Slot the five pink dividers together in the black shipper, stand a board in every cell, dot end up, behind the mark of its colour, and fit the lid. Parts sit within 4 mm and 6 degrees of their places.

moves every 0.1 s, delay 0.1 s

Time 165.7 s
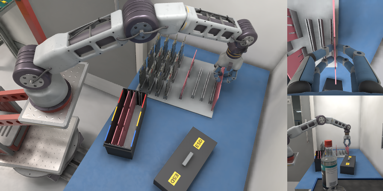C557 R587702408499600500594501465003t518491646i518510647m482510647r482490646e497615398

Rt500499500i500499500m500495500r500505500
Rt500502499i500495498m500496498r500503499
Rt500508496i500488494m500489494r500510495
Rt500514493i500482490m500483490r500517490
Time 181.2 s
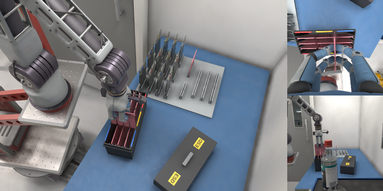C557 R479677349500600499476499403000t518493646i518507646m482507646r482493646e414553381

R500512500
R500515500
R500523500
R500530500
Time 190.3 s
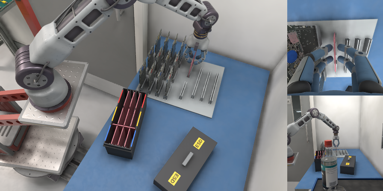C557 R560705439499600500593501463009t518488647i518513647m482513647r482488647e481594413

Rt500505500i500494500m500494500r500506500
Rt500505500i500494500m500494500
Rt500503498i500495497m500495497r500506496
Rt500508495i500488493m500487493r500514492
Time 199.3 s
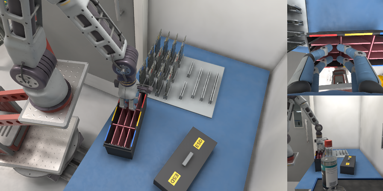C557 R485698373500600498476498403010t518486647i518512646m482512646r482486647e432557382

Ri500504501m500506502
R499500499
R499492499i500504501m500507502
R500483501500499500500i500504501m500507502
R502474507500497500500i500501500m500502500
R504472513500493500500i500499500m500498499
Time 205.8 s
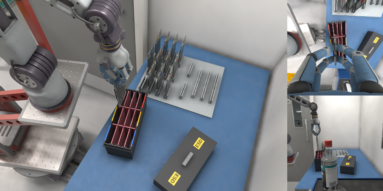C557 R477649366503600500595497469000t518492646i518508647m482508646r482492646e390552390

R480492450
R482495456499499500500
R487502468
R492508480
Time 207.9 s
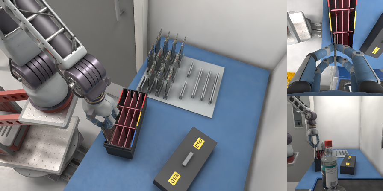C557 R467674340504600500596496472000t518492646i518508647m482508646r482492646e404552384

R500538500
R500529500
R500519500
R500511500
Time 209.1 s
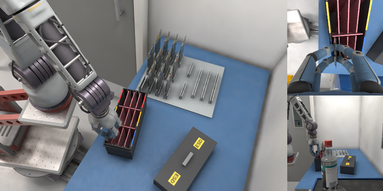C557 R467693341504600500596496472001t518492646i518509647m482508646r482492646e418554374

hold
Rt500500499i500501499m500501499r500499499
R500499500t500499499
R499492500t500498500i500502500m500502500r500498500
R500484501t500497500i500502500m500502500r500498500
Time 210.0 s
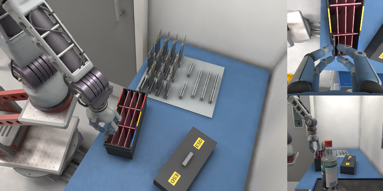C557 R467683342504600500596496472008t518488647i518513647m482512646r482488646e410552380

R530489539500501501500
R535496545500502501500r500500501
R538500548501502501500
R537500549501502501500t500499500
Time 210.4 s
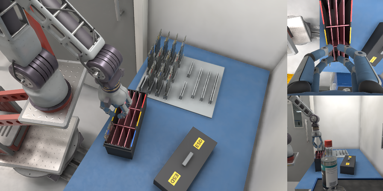C557 R478677356503600499595497470009t518488647i518513647m482513647r482488647e410552384

R537500549501503501500
R538500549
R538501549501502501500
R537501549501502501500
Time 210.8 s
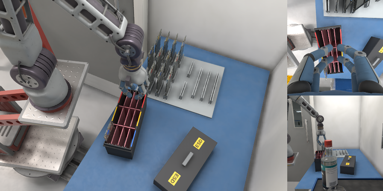C557 R493677375501600499595498467010t518487647i518513647m482513647r482488647e419553385

R538500549501503501500
R537500548
R535503544501502500500
R530505539
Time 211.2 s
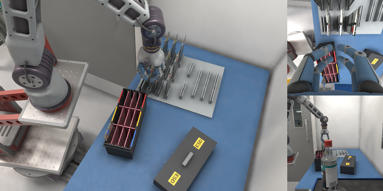C557 R508677395499600499593500464010t518487647i518513647m482513647r482488647e433557390

R522509528501501500500
R513511518
R506510508
R502507503
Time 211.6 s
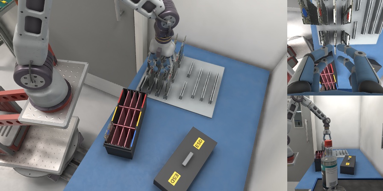C557 R517681407499600499593501463010t518487647i518513647m482513647r482488647e443561395

R500504499
hold
hold
R500500500
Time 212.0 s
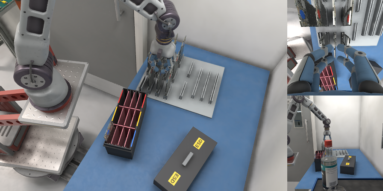C557 R518682408499600499593500463010t518487647i518513647m482513647r482488647e444561395

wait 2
R500506501t500499500i500501500m500501500r500498500
R499511501
R500516501
R500516500
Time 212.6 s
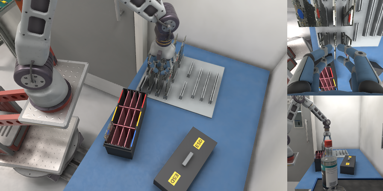C557 R517685408499600499593501463011t518486647i518513647m482514647r482486647e445562395

R500516500
R500512500
R500507500
hold
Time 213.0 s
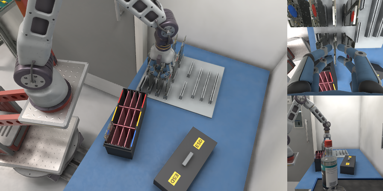C557 R518691408499600499593501463011t518486647i518514647m482514647r482486647e449564396

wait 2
Rt500503500i500496500m500496500r500504500
R500501500t500505500i500495500m500494500r500506500
Ri500495500
Rt500505500i500495500m500494500r500506500
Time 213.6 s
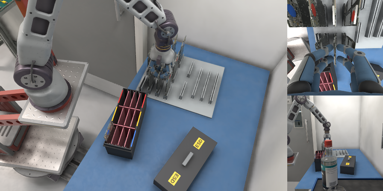C557 R518691408499600500593500463005t518489647i518510647m482510647r482489647e449564396

Rt500501500i500499500m500498499r500502499
R500499500t500505497i500491496m500490495r500510495
R500493500t500510494i500484491m500483491r500517491
R500484500t500514493i500480489m500479489r500521489
R500473500t500513494i500481490m500480490r500520490
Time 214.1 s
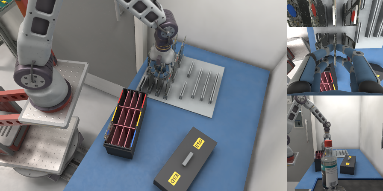C557 R517691408499600499593501463001t518491646i518508646m482508647r482491647e449564396

R499466499i500482491
R496458494
R492453487
R486453477
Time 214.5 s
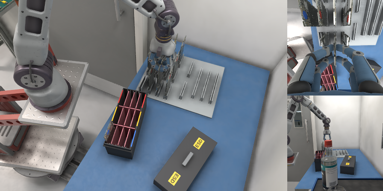C557 R517678407499600500593500463000t518492646i518508646m482508646r482492646e441560394

R481458469500499501500
R476466461500498501500
R473473457
R471480453500498501500
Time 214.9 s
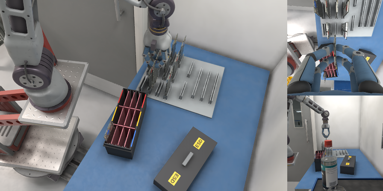C557 R510660396499600500593501464000t518492646i518508646m482508646r482492646e426555389

R471484452
R470487451500498501500
R470487451
R470488451500498501500
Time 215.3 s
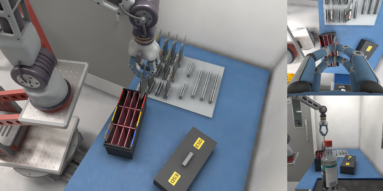C557 R498653376499600501594502466000t518492646i518508646m482508646r482492646e412552386

R470489451
R470489450499498501500
R471489451
R473492455499499501500
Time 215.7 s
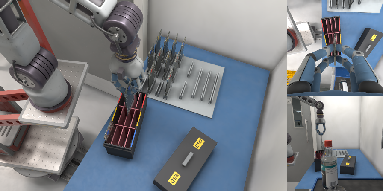C557 R486648357498600502595502468000t518492646i518508646m482508646r482492646e403552386

R476495460500499501500
R483502470
R490507481
R496509491
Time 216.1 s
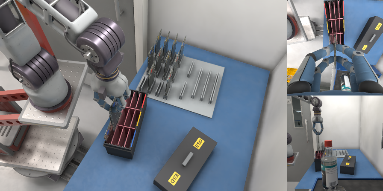C557 R476646341498600502595503470000t518492646i518508646m482508646r482492646e401552387

R499506497
R500503500
R500502500
hold
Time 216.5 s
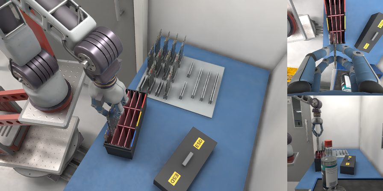C557 R475649338497600502595503470000t518492646i518508646m482508646r482492646e402552386

hold
hold
R500508501
R500517501499500500500
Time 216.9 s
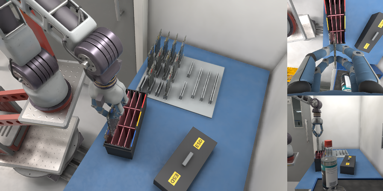C557 R475650338497600502595503470000t518492646i518508646m482508646r482492646e403552386

R501528500
R501534500
R500535500
R500532500
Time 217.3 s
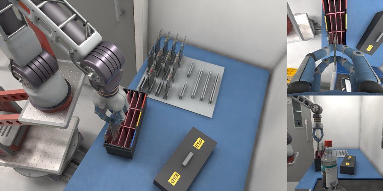C557 R475661339497600501595503470000t518492646i518508646m482508646r482492646e406552383

R500534500
R500540500
R500545500
R500545500
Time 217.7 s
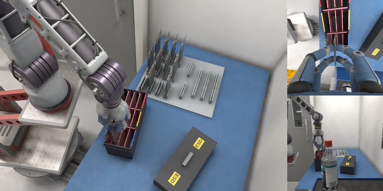C557 R475676339497600501595503470000t518492646i518508646m482508646r482492646e414553379

R500538500500500501500
R500529500
R501519500
R501511500
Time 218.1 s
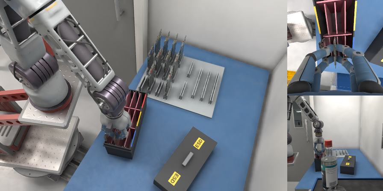C557 R475691339496600501595504470000t518492646i518508646m482508646r482492646e424556372

R501504499
hold
R500501500
hold
hold
R500500500
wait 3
Rt500507497i500489495m500488495r500512495
R499500500t500501499i500498499m500498499r500502499
R499500500500500501500t500499500i500501500m500501500r500499500
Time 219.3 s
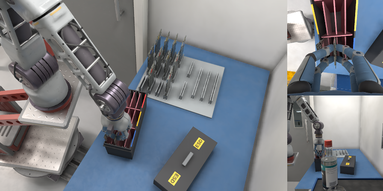C557 R475693339496600501595504470000t518492646i518508646m482508646r482492646e427556370

hold
Rt500499500i500501500r500499500
R501499500m500501500
R501496500t500498500i500501500r500499500
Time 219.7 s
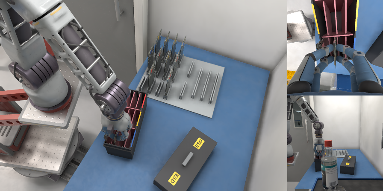C557 R475692339495600501595505470004t518490646i518510646m482510647r482490647e427556370

R499492500m500502500
R495488501t500499500m500501500
R493487502i500501500m500502500r500499500
R494484502i500502500
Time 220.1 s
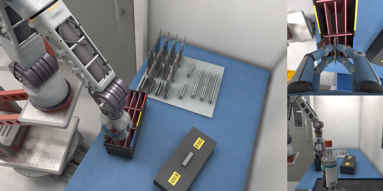C557 R474690339495600501595505470007t518488646i518511646m482511647r482489647e424556372

R498482502r500499500
R501476506r500499500
R504474512
R509477526t500499501
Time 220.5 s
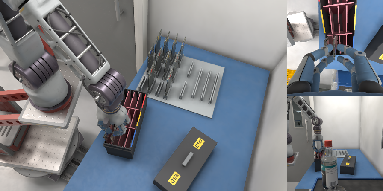C557 R473682340495600501595505470008t518488646i518512646m482513647r482488647e418554376

R514485540500501500500
R518493550
R518499553501501499500
R519502555501501499500
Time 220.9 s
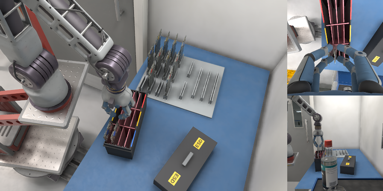C557 R478675354495600500595505469009t518487647i518513646m482513647r482488647e413553382

R519501556
R519502556500501499500
R519502555500502499500
R519502555501502499500
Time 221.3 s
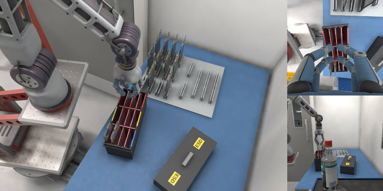C557 R486676376496600500595503468010t518487647i518513646m482513647r482488647e415553386

R519502556501502499500
R519502556
R519502556501501499500
R519501555501502499500
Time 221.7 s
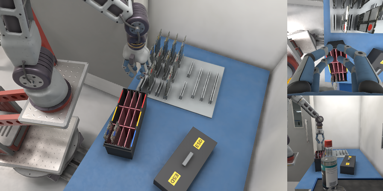C557 R493676399497600499594502466010t518487647i518513646m482513647r482487647e421554390

R519501555
R520502555501501499500
R519503554501501499500
R517504550
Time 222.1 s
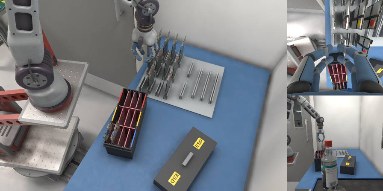C557 R501677421498600499593501464010t518487647i518513646m482513647r482487647e430556397

R514506543
R511509531
R507512519
R503510508
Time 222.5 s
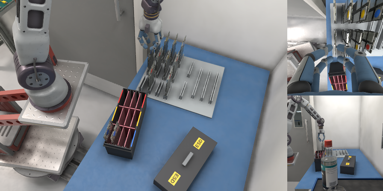C557 R507679438499600499593501463010t518487647i518513646m482513647r482487647e438560406

R501507502500501499500
hold
R500502500
hold
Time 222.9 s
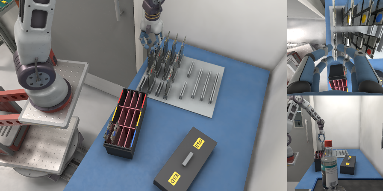C557 R508682440500600499593500462010t518487647i518513646m482513647r482487647e441562407

hold
hold
R499505499t500499500i500501501m500501500r500499500
R499511499
R500516499i500501500
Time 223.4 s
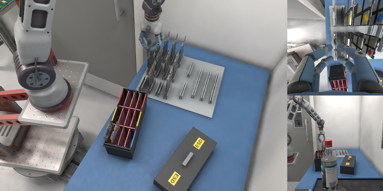C557 R508684440500600499593500462010t518487647i518513647m482513647r482487647e441562407

R500516500m500501500r500499500
R500515500
R500512500
R500507500
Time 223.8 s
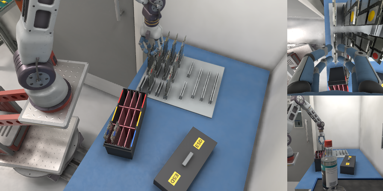C557 R508690440500600499593500462011t518486647i518514647m482514647r482486647e444563409

hold
hold
R500501500t500503500i500499500m500498500r500503500
Rt500506500i500495500m500494500r500506500
hold
